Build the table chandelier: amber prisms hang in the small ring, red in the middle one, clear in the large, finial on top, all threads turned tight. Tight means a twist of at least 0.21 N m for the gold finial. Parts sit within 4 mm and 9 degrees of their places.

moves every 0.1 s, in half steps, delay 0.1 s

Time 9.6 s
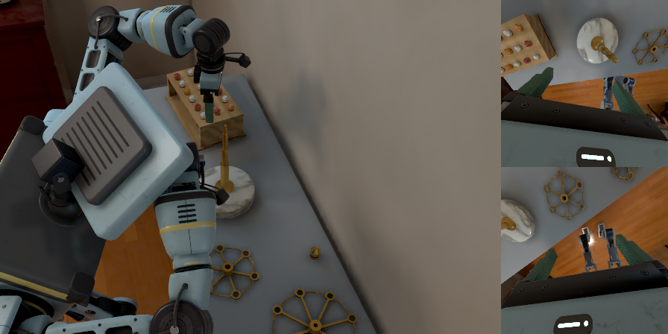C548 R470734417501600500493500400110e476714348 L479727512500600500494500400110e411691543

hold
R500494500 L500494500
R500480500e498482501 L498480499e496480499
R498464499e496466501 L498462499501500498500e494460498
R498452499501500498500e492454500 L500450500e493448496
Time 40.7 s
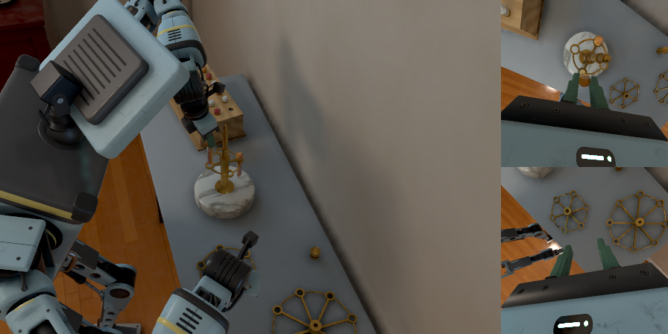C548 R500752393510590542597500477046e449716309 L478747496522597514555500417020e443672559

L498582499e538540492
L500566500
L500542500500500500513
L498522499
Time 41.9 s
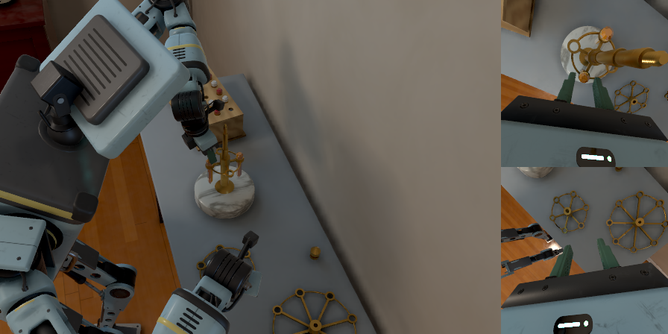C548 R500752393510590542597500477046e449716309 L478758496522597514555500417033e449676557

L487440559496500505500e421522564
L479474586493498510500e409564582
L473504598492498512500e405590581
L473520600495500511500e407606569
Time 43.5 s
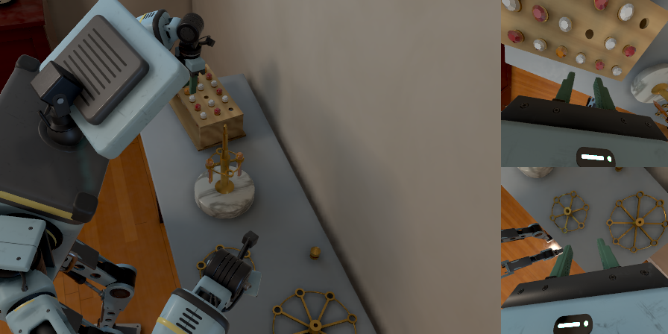C548 R500752393510590542597500477046e449716309 L456763576493600494555499417036e385728581

L483530564498500506500e494492500
L492530535501500504500
L497520516
hold
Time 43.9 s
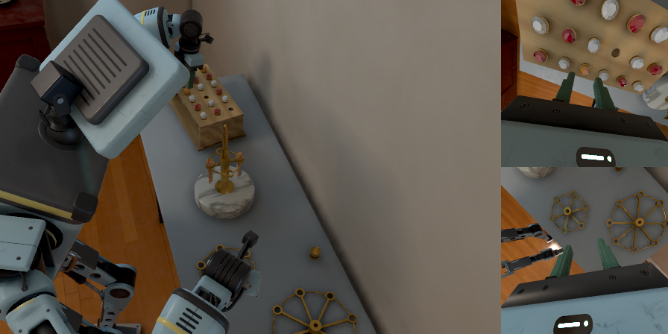C548 R500752393510590542597500476046e449716309 L453769587489599492555499417036e383726581

hold
L500500500
L500504500
L499518496
L500532494
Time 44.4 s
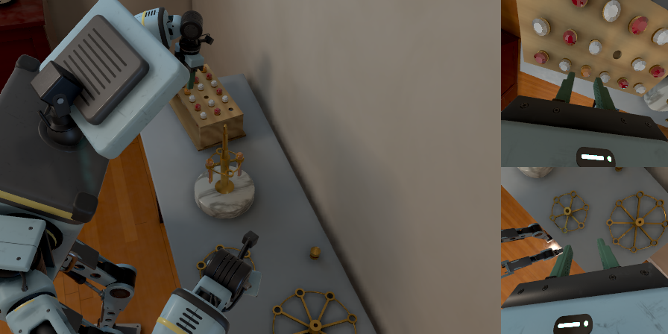C548 R500752393510590542597500477046e449716309 L453770588488599493555500417036e383726581

L499534496
L501528498
L500518500
hold
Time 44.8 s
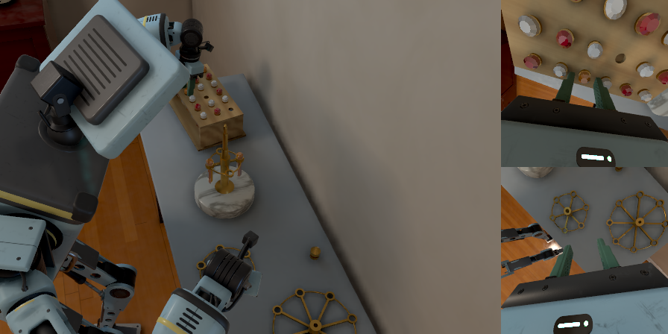C548 R500752393510590542597500477046e449716309 L453777587488599493555500417036e382727580

hold
L500500500500500500464
hold
hold
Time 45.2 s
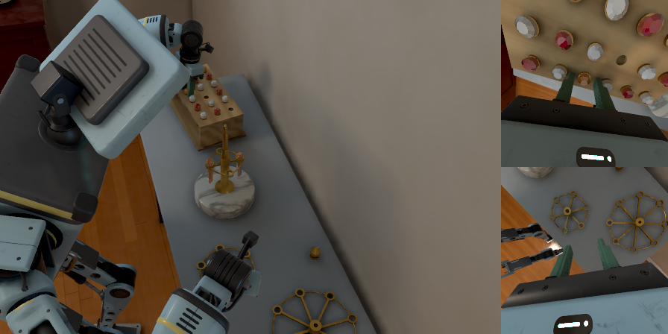C548 R500752393510590542597500477046e449716309 L453778587488599493555500417029e382727580

hold
L500496500
L500474500
L500448500
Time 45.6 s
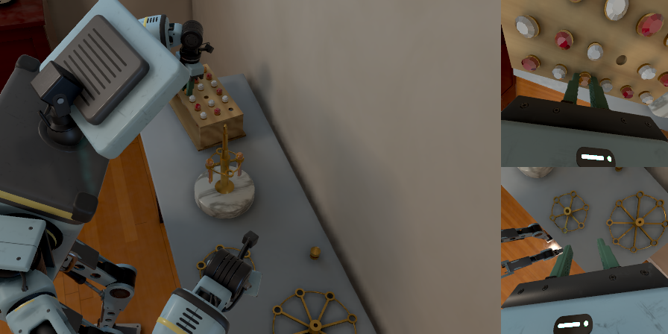C548 R500752393510590542597500477046e449716309 L453777587488599493555500417020e382727580

L500422500e507486504
L501402498e510470507
L501400488e514462508
L503410474500506500500e519464508
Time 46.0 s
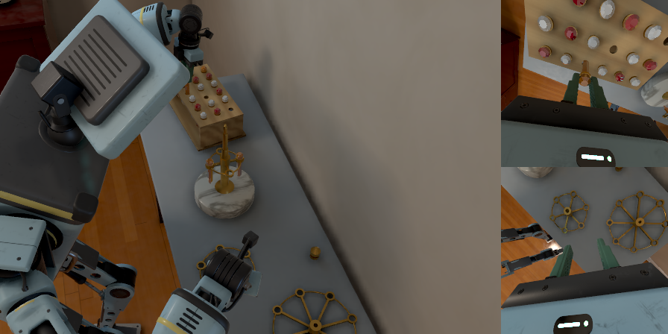C548 R500752393510590542597500477046e449716309 L453764587489599493555500417020e384724581

L509436442500518500500e519476506
L513466412499528502500e521478506
L513482398499532502500
L513486391498532499500
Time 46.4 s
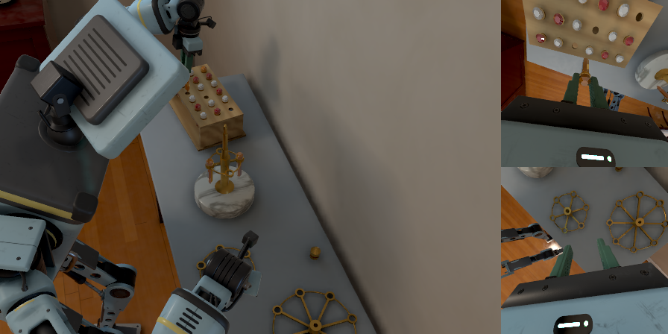C548 R500752393510590542597500477046e449716309 L454747575488599495545501411020e388717583

L515486392498532499500
L515488392498532501500
L515488392498532499500
L516488390498532499500
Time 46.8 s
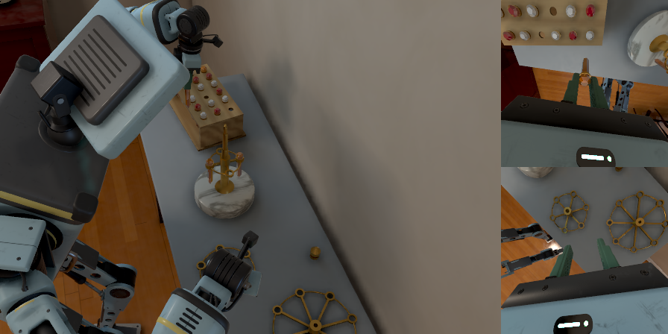C548 R500752393510590542597500476046e449716309 L457744551486599498521501402020e398714583

L514488389498534499500
L515488392498532499500
L515486392498532501500
L516486390498532501500
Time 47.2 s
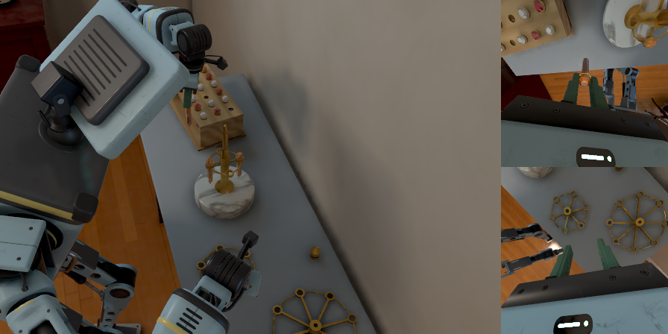C548 R500752393510590542597500477046e449716309 L460741528486599502496501400020e416705581

L516488388498534499500e608454452
L520488391498534499500e607458442
L535490402498534499500e598460435
L552492415498536499500e589468430
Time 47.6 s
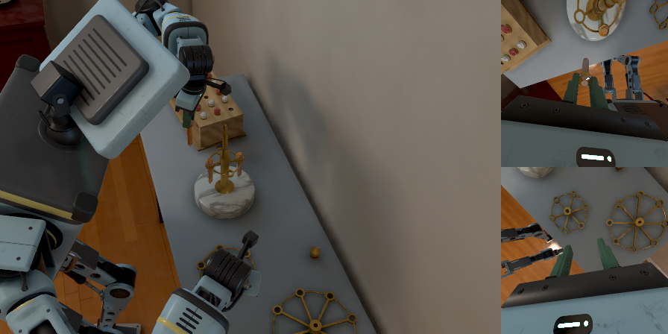C548 R500752393510590542597500476046e449716309 L463738504487599505471501404020e439694571

L573496436498538499500e576482435
L591500460498536499500e561494443
L597506483500534500500e540486456
L588514497501530498500
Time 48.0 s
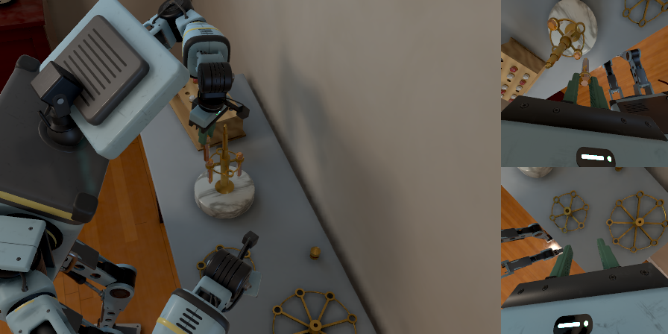C548 R500752393510590542597500476046e449716309 L478737489488599507446499416020e456690557

L560524501501518496500
L529530502501506498500
L510520503
hold
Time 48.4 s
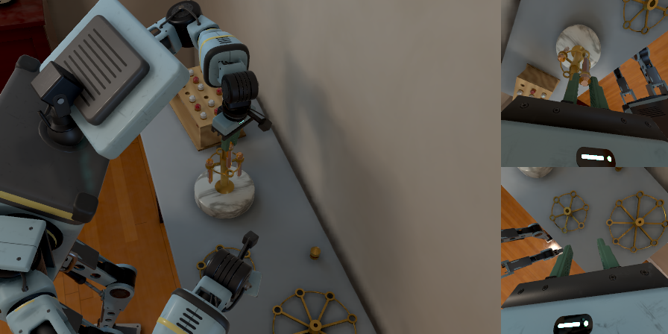C548 R500752393510590542597500477046e449716309 L491741488489599510434500425020e461690552

hold
hold
L499514502
L500530500
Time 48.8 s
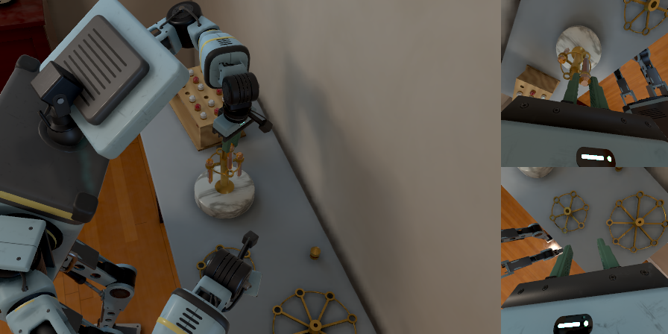C548 R500752393510590542597500477046e449716309 L492742489490599509434500425020e461690552

L500550500
L500566500e508532502
L499574502e507538504
L500572500e506532502
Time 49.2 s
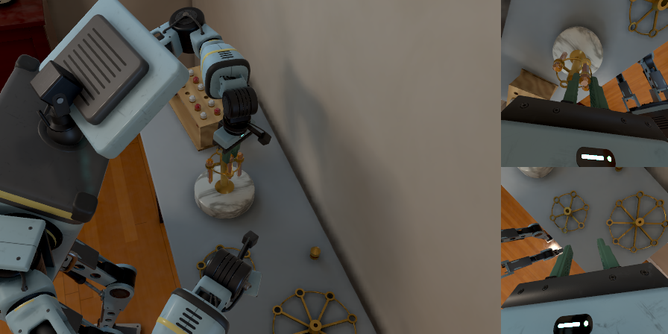C548 R500752393510590542597500477046e449716309 L492755489489599510434500425020e462694552

L498558499e504526501
L500536500500500500513
L500516500
hold
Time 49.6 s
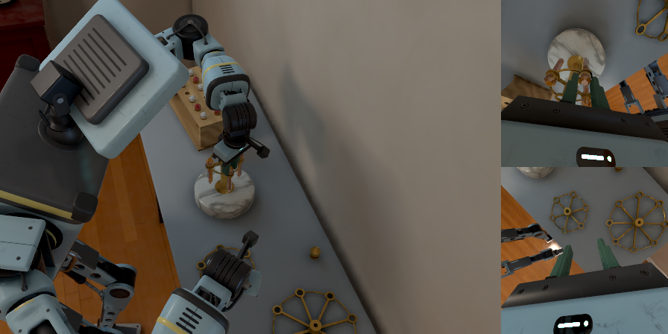C548 R500752393510590542597500477046e449715309 L492766489489599509434500425030e463700552

hold
L500500500
hold
hold
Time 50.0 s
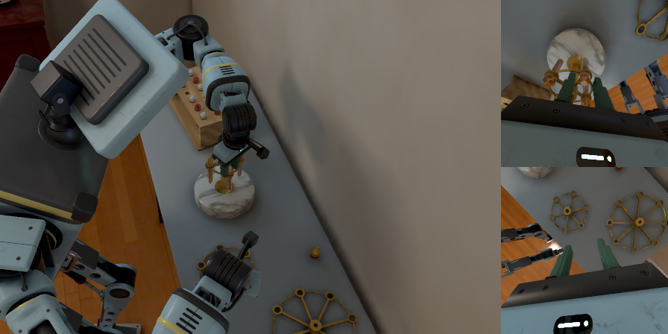C548 R500752393510590542597500476046e449716309 L492766489489599509434500425033e463700552

hold
hold
L500472500
L506444502499500498503
L528434510497498495500
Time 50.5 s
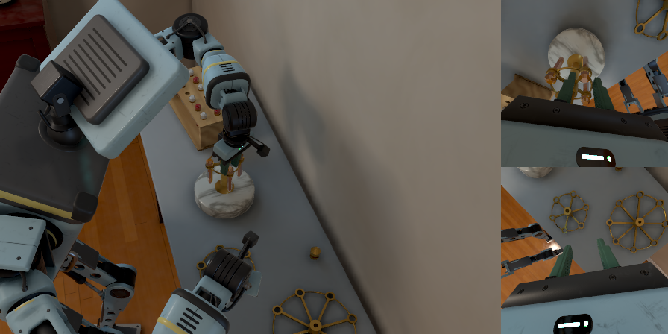C548 R500752393510590542597500477046e449716309 L492762489489599509434500425033e463699552

L553444524497498495500e492486506
L574466540494496492500e491498510
L579490559493494490500e486510519
L556500579491494487500
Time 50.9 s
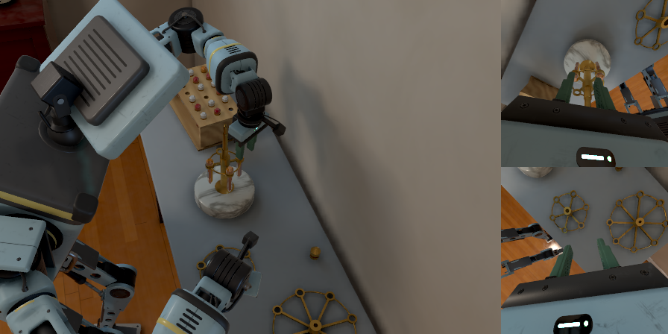C548 R500752393510590542597500477046e449716309 L502752494493600506436500423036e461695554

L524508595492494485500
L491512602494494486500
L469512599493494488500
L461512597495494490500e408530565
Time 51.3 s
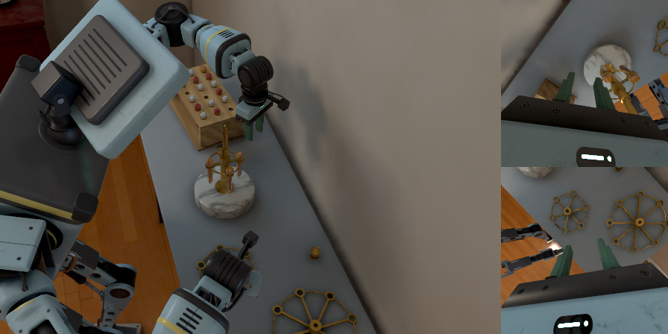C548 R500752393510590542597500477046e449716309 L509753513503600500439502421036e449699565

L459512596495496490500
L460514594495496490500
L459512596495494490500
L460512594492494491500
